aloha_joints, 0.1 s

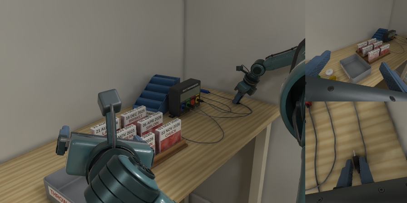R joints 42 78 -68 76 78 -36 -164, 476 -582 19, 46 -10 -88, -22 -97 0, 16. L joints -11 49 60 104 116 -86 120, 365 467 357, 73 -65 -22, -68 -67 -28, 110. Torso joints 478. Base. Camera 35 808 620, 51 -77 -39, -84 -54 -3
[-0.185, 0.861, 1.043, 1.815, 2.024, -1.501, 2.088, 1.00, 0.741, 1.356, -1.187, 1.329, 1.370, -0.633, -2.869, 0.15, 0.478, 0.000, 0.000, 0.000]

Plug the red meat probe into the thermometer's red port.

[-0.185, 0.861, 1.043, 1.815, 2.023, -1.500, 2.088, 1.00, 0.740, 1.343, -1.188, 1.314, 1.365, -0.629, -2.870, 0.15, 0.478, 0.000, 0.000, 0.000]
